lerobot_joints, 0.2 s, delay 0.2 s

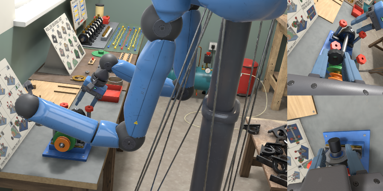R joints -15 -11 124 -2 -87 95, 436 -127 115, 42 8 -91, -89 -16 -42, 47. L joints 14 3 106 58 -104 122, 470 124 180, 14 -82 -56, -91 -33 25, 33. Torso joints 717. Base. Camera -112 1217 832, 20 -89 -41, -96 -25 9
{"right_j1.pos": -15.2, "right_j2.pos": -11.3, "right_j3.pos": 123.6, "right_j4.pos": -2.1, "right_j5.pos": -87.4, "right_j6.pos": 94.9, "right_grip.pos": 50, "left_j1.pos": 14.2, "left_j2.pos": 3.4, "left_j3.pos": 106.3, "left_j4.pos": 58.4, "left_j5.pos": -104.3, "left_j6.pos": 122.0, "left_grip.pos": 35, "t1.pos": 717.4, "forward.pos": 0.0, "left.pos": 0.0, "turn_left.pos": 0.0}

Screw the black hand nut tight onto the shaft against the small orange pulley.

{"right_j1.pos": -15.2, "right_j2.pos": -11.3, "right_j3.pos": 123.6, "right_j4.pos": -2.1, "right_j5.pos": -87.4, "right_j6.pos": 94.9, "right_grip.pos": 50, "left_j1.pos": 29.0, "left_j2.pos": -0.2, "left_j3.pos": 91.4, "left_j4.pos": 72.7, "left_j5.pos": -108.7, "left_j6.pos": 145.8, "left_grip.pos": 0, "t1.pos": 717.4, "forward.pos": 0.0, "left.pos": 0.0, "turn_left.pos": 0.0}
